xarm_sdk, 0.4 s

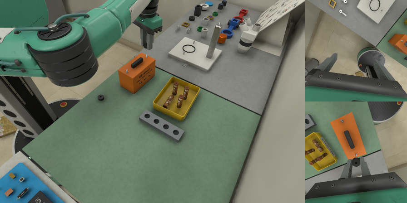R 552 126 153, 0 -1 -100, -80 60 0, 24. L 479 403 305, 0 0 -100, 0 -100 0, 110. Camera 686 -494 582, -10 62 -78, 98 19 3
right.set_servo_cartesian([552.4, 125.8, 152.7, -179.8, -0.4, -126.6])
right.set_gripper_position(184)
left.set_servo_cartesian([479.0, 403.4, 304.5, 179.8, 0.1, 0.0])
left.set_gripper_position(850)

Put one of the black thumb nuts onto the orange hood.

right.set_servo_cartesian([551.6, 125.7, 136.6, -179.9, -0.4, -126.8])
right.set_gripper_position(111)
left.set_servo_cartesian([479.0, 403.6, 304.4, 179.8, 0.1, 0.0])
